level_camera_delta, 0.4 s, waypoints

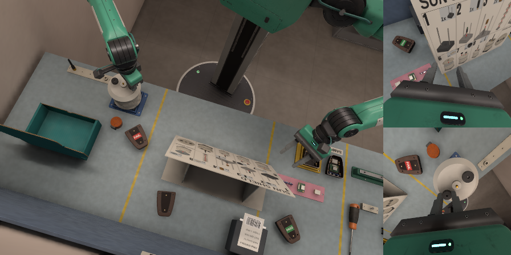R -134 863 452, 1 100 0, -63 1 78, 22. L 430 828 181, -45 82 -35, -63 -1 78, 50. Base. Camera 1030, 10 94 32, 99 -11 0

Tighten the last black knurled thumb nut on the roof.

R500500500502604500478 L500500500 B500500500
